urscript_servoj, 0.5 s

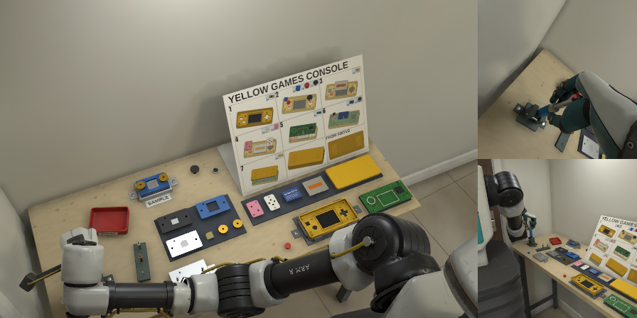R joints 39 12 70 -25 -93 64, 563 -428 938, 0 0 -100, 26 -97 0, 15, tips 15 30 124, 24 61 125, 6 60 126, -10 40 66, -21 39 59. Torso joints 381. Base. Camera 361 111 1993, -16 -57 -80, -97 22 4
servoj([0.6833, 0.2088, 1.2134, -0.4362, -1.6251, 1.1196])
rq_move(216)
set_thumb([0.015, 0.030, 0.124])
set_index([0.024, 0.061, 0.125])
set_middle([0.006, 0.060, 0.126])
set_ring([-0.010, 0.040, 0.066])
set_little([-0.021, 0.039, 0.059])
set_torso([0.381])
set_base([0.000, 0.000, 0.0000])

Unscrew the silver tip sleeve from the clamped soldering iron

servoj([0.6464, 0.2295, 1.2800, -0.3758, -1.5883, 1.0082])
rq_move(255)
set_thumb([0.016, 0.039, 0.123])
set_index([0.023, 0.052, 0.124])
set_middle([0.006, 0.057, 0.124])
set_little([-0.021, 0.039, 0.058])
set_base([0.000, 0.000, 0.0003])
